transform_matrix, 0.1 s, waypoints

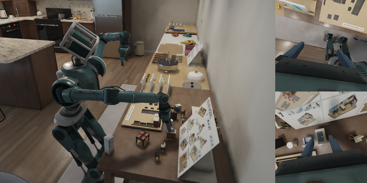R 664 -133 87, 30 0 -95, 0 -100 -1, 50. L 255 330 322, 0 0 -100, 0 -100 0, 110. Base. Camera 663 -1172 855, -17 87 -46, 98 20 1
right matrix: 0.953 0.000 0.302 0.664 -0.002 -1.000 0.005 -0.133 0.302 -0.005 -0.953 0.087; gripper: 0.050
left matrix: 1.000 0.001 0.001 0.255 0.001 -1.000 0.000 0.330 0.001 0.000 -1.000 0.322; gripper: 0.110
base: 0.000 0.000 0.000

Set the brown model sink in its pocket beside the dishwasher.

right matrix: 0.953 0.006 0.304 0.674 0.005 -1.000 0.005 -0.133 0.304 -0.003 -0.953 0.051
base: 0.000 0.000 0.001
